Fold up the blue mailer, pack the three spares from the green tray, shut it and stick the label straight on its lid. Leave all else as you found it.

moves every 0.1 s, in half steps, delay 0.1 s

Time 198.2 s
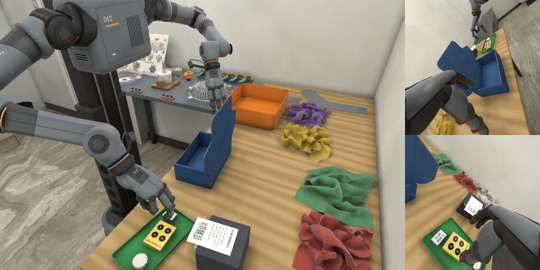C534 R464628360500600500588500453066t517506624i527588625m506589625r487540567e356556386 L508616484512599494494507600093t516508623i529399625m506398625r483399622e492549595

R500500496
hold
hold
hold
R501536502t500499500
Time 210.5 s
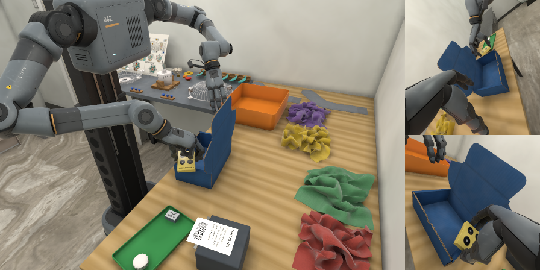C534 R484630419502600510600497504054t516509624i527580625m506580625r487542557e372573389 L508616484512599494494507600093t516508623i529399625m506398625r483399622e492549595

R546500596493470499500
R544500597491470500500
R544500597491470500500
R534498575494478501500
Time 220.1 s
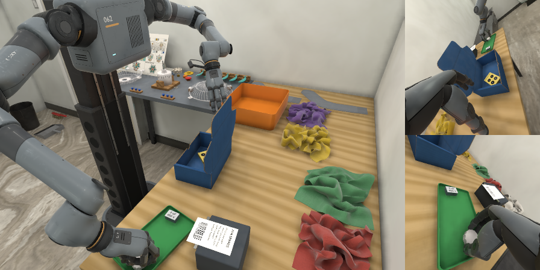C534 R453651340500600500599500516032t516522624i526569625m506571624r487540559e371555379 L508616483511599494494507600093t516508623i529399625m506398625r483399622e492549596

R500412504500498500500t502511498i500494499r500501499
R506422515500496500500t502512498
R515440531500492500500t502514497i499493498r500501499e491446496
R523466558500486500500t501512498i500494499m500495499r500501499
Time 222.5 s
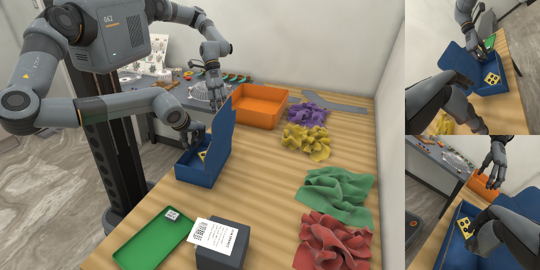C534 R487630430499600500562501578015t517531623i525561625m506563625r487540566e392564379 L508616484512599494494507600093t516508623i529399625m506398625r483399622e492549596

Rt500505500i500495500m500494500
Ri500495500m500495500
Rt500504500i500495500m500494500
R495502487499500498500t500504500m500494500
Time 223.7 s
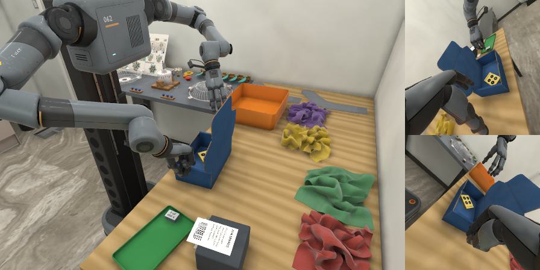C534 R479634397516598489559499580000t517541623i524552624m506550624r487540564e378552376 L508616484511599494494507600093t516508623i529399625m506398625r483399622e492549596

R496512409488496486500t500494501i501506501m500508502r500500501
R520510421490496485500t500483501i502517501m500518501r500500504
R558506439489496483500t500476500i502520500m500521500r500500505
R571504459488496486500m500519500
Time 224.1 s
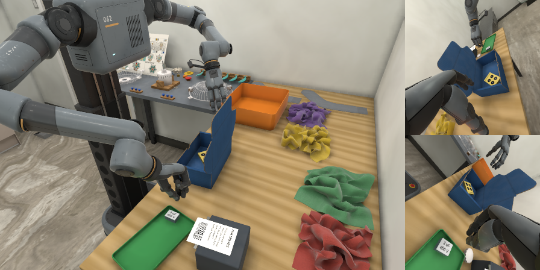C534 R479637377527595482557499582005t517535624i524557625m506557625r487540563e376552377 L508616484512599494494507600093t516508623i529399625m506398625r483399622e492549596

R545500482493498492500i501512499m500512500
R514498497496500497500t500496500
R500498500
Ri500501500
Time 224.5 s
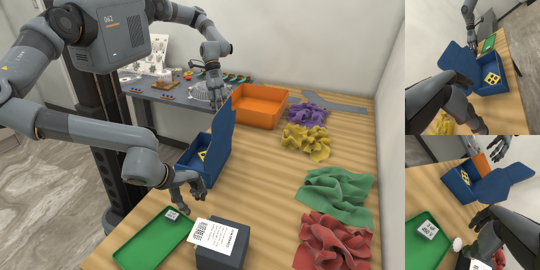C534 R489637371533592478556500583043t517517624i526576625m506576625r487540567e382557377 L508617484511599494494507600093t516508623i529399625m506398625r483399622e492549596

R502506499t500498500i500502500m500502500
R508526493t500496500i500504500m500504500
R511544487
R512550484e528528510
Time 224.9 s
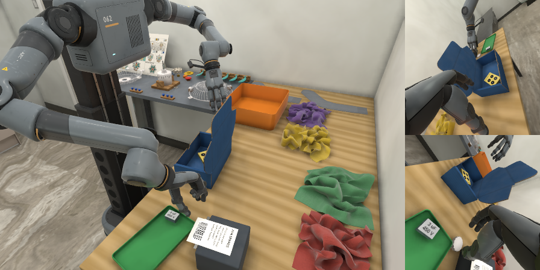C534 R490639371534591477556500583047t517515624i526579624m506579625r487540567e383558378 L508616484512599494494507600093t516508623i529399625m506398625r483399622e492549596

R511548487e530526509
R510538490
R509532491
R510526492
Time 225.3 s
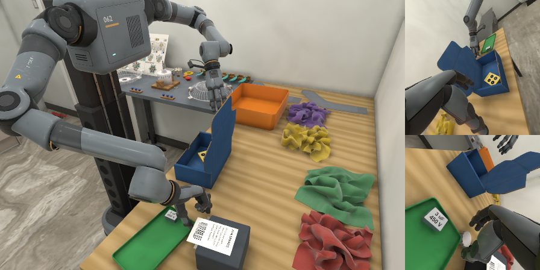C534 R492649368534591477556500583052t517513624i527581624m506581625r487540567e389564380 L508616484512599494494507600093t516508623i529399625m506398625r483399622e492549596

R509522495
hold
hold
hold
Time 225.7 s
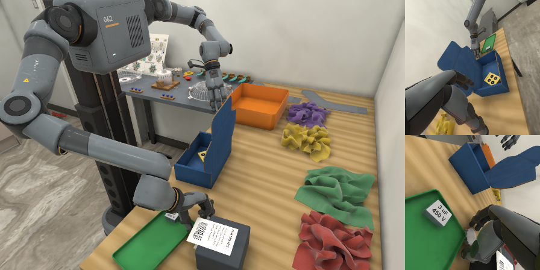C534 R494654367534591477556500583052t517512624i527581624m506581625r487540567e392568381 L508616484512599494494507600093t516508623i529399625m506398625r483399622e492549596

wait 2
Rt500505500i500496500m500496500
Rt500506500i500495500m500495500
Rt500506500m500495500
Rt500505500i500495500m500495500
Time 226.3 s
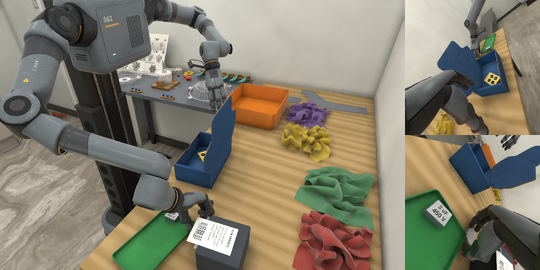C534 R494654367534591477556500583044t517517624i526578624m506577625r487540567e392567381 L508616484512599494494507600093t516508623i529399625m506398625r483399622e492549596

Rt500504500i500495500m500495500
Rt500504500m500495500
Rt500504500i500496500m500495500
Rt500504500i500496500m500495500
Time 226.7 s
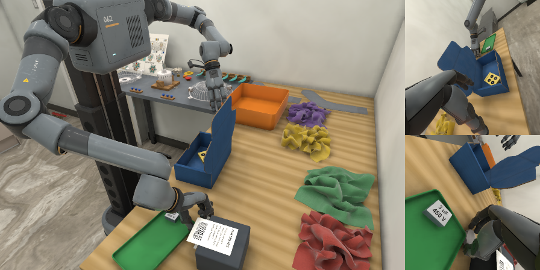C534 R494654367534591477556500583035t517521624i526573624m506572625r487540567e392567381 L508616484512599494494507600093t516508623i529399625m506398625r483399622e492549596

Rt500500499i500496500m500500499
Ri500496500m500501499
Rt500502499i500501500m500499499
Rt500507500i500499500m500496500r500500499
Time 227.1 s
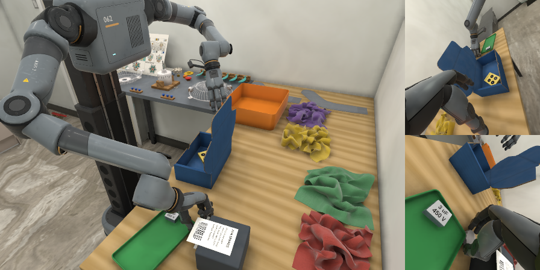C534 R494654367534591477556500583033t517521623i526570625m506571624r487540567e392567381 L508616484512599494494507600093t516508623i529399625m506398625r483399622e492549596

Rt501510499i500498499m500495499r500500497
Rt501508499
R500502500i500497499r500500497
Rm500496499r500500497
Rt501508499i500497500m500495499r500500497
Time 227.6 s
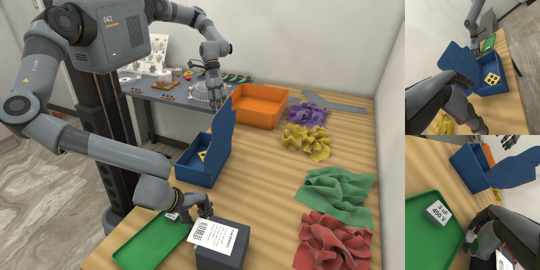C534 R494654367534591477556500583030t517523624i526570624m506570624r487540564e392567381 L508616484512599494494507600093t516508623i529399625m506398625r483399622e492549596

Ri500496500r500500497
Rt501509498r500500497
R501502502
R507502508r500501497
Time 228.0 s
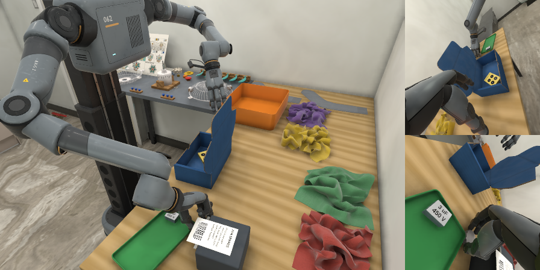C534 R494653367534591477556500583030t517524624i526569625m506570625r487541560e392567381 L508616484512599494494507600093t516508623i529399625m506398625r483399622e492549596

R510502515
R513502520
R511502521r500501499
R508502523
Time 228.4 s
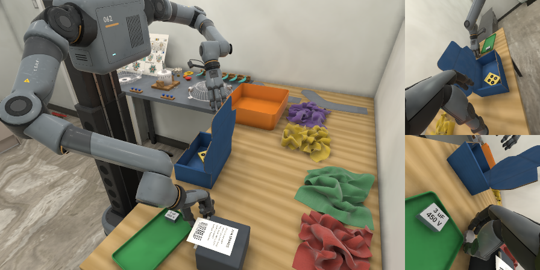C534 R496653369534591477556500583029t517524623i526569625m506569624r487541557e393568381 L508616484512599494494507600093t516508623i529399625m506398625r483399622e492549596

R507502526
R507502526
R507502521
R505502513
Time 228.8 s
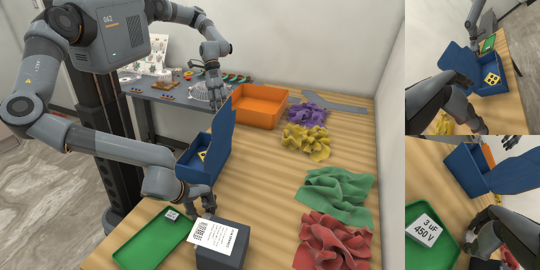C534 R497653374534591477556500583029t517524623i526569625m506569625r486542557e393568382 L508616484512599494494507600093t516508623i529399625m506398625r483399622e492549596

hold
hold
Rt500508499i500497499r500501500
Rt500504499i500499499m500498499
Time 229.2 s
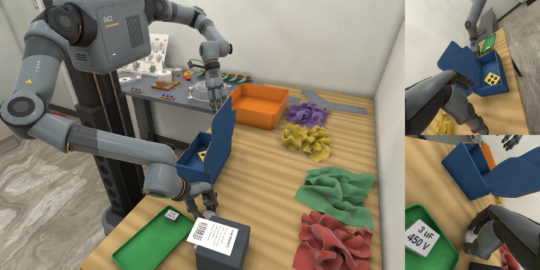C534 R498653376534591477556500583029t517524623i526569625m506569625r486542557e393568382 L508616484512599494494507600093t516508623i529399625m506398625r483399622e492549596

Rt500499500i500501500m500501500r500499500
Rr500499500
Rt500498500i500502500m500502500
Rt500498500i500502500m500503500
Rt500496500i500504500m500505500
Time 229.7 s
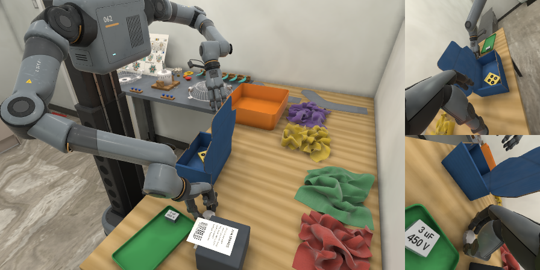C534 R498654376534591477556500583033t517521623i526571625m506571624r487542557e393568382 L508616484512599494494507600093t516508623i529399625m506398625r483399622e492549596

Rt500493500i501508500m500510500r500499504
Ri501510500m500507500r500499505
Ri501509500m500504500r500500507
Ri501506500r500499506
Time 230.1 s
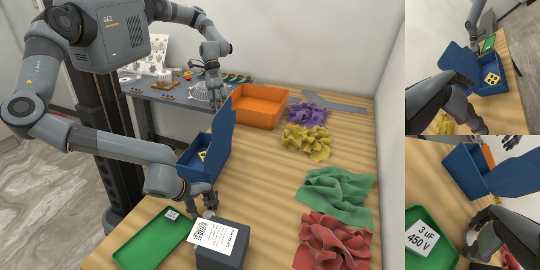C534 R498654376534591477556500583047t516515623i526578624m506579624r487541561e393568382 L508616484512599494494507600093t516508623i529399625m506398625r483399622e492549596

Rr500499505
hold
hold
R500500500
R502500499501502502500i500500501
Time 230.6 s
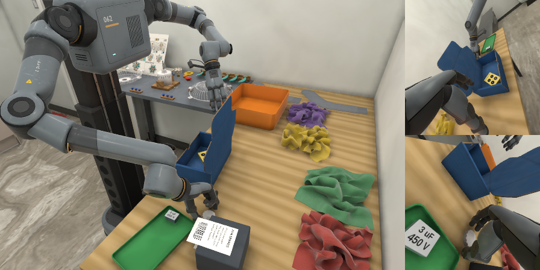C534 R498654376534591477556500583050t516514623i527582624m506579624r487540566e393568382 L508616484512599494494507600093t516508623i529399625m506398625r483399622e492549596

R501500497504504503500
R504500498508508507500i500498500
R504502495514514513500i500498500
R506502494515516515500i500498500
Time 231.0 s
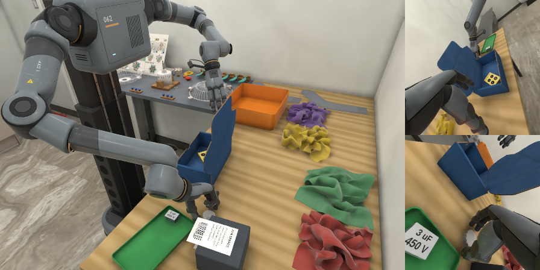C534 R498654376529594480560499580050t516514623i527581625m506579624r487540566e394568382 L508616484512599494494507600093t516508623i529399625m506398625r483399622e492549596

R506500494516516516500i500498500
R505500497516516516500e527494499
R505502497516518516500
R507502496516518516500
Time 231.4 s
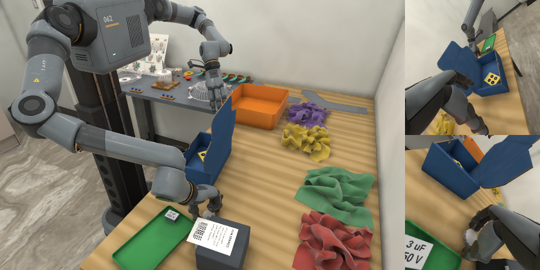C534 R499654375515598489569497572049t516514623i526579625m506579624r487540566e400568382 L508616484512599494494507600093t516508623i529399625m506398625r483399622e492549596

R504502495515516515500
R504500498510512510500
hold
R500500500t501500500
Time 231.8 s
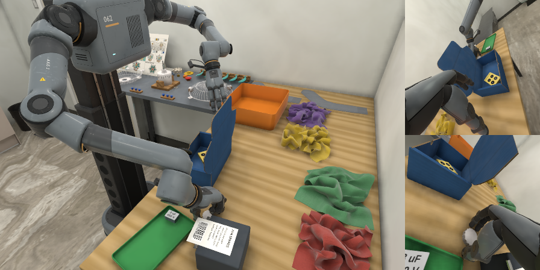C534 R500654375505600497577498564048t516514623i526579625m506579624r487540566e404568382 L508616484512599494494507600093t516508623i529399625m506398625r483399622e492549596

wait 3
R500502500
R500504500
Rt500501500i500499500m500499500
Rt500505500i500495500m500495500
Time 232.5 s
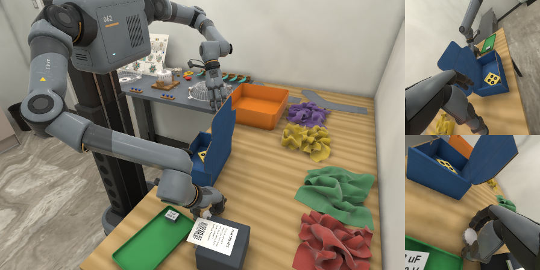C534 R500655375505600497577498564049t517514623i526579625m506579624r487540566e405568383 L508616484512599494494507600093t516508623i529399625m506398625r483399622e492549595

hold
Ri500495500m500495500
Rt500505500i499494500m500495500
hold
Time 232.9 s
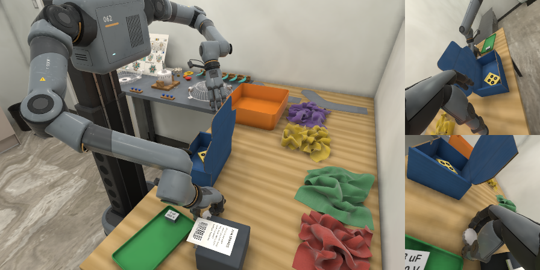C534 R499654375505600497577498564041t517516624i526574625m506574624r487540566e405568383 L508616484512599494494507600093t516508623i529399625m506398625r483399622e492549595

Rt500505500i499494500m500496500
R500502500t500505500i499494500m500496500
Rt500505500i500496500m500496500
Rt500500499i500499499m500498500
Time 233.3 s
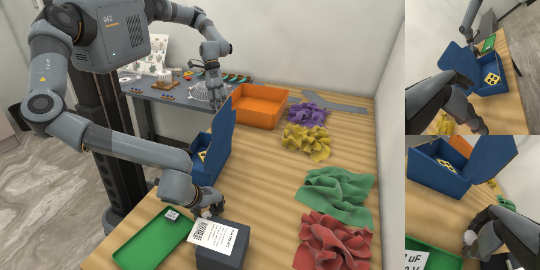C534 R499654375505600497577498564035t517518624i525569625m506569624r487540566e405568383 L508616484512599494494507600093t516508623i529399625m506398625r483399622e492549595

R500504500t500506499i500496499
Rt501511498i499494498m500497498r500500498
R500502500t501516498i499492498m500495498r500500497
hold
Rr500500497
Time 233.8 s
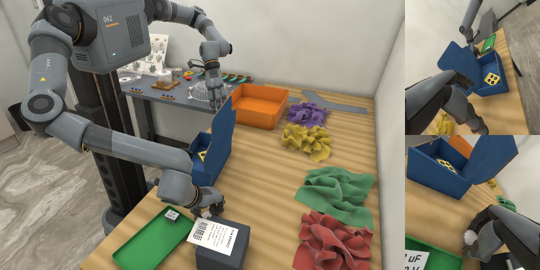C534 R499655375505600497577498564033t516519623i525567625m506568624r487540564e405568383 L508616484512599494494507600093t516508623i529399625m506398625r483399622e492549596

Rr500500497
hold
Rr500500497
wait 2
R500492500r500501498
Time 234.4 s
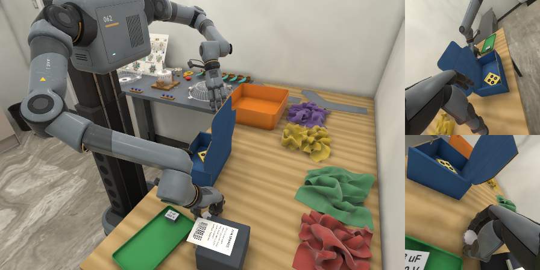C534 R499654375505600497577498564033t516519624i525568625m506568624r487540560e405568383 L508616484512599494494507600093t516508623i529399625m506398625r483399622e492549596

R500478500
R500452500
R500430500r500501499
R500418500
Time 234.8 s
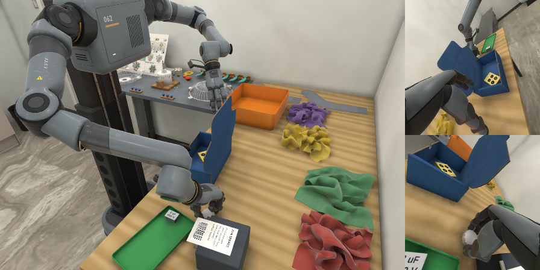C534 R499649375505600497577498564033t516519624i525568625m506569624r487541558e402566381 L508616484511599494494507600093t516508623i529399625m506398625r483399622e492549596

R499414498
R483428498503498501500t502514498r500501499
R462448498
R433476498501498502500e440462487
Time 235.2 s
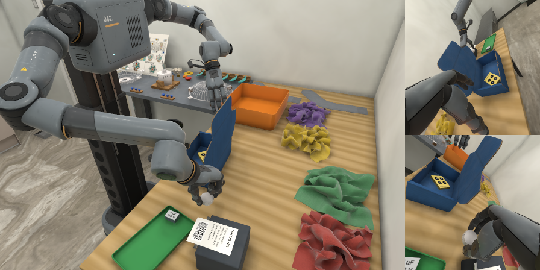C534 R498632374505600497576498564033t516519624i525568625m506569624r487542557e396558377 L508616484511599494494507600093t516508623i529399625m506398625r483399622e492549596

R409494497501496502500e424456491
R399504498
R400504500501496502500
R417504511501494502500
